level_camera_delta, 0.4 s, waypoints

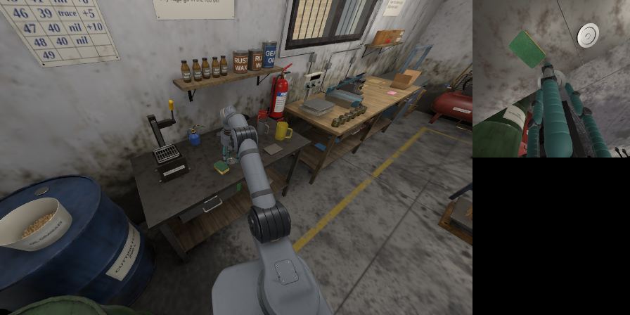R -34 657 707, 0 100 0, 70 0 72, 64. Base. Head -14 42. Camera 1590, 0 67 74, 100 0 0

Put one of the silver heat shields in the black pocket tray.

R499500500500500500491 B460485559
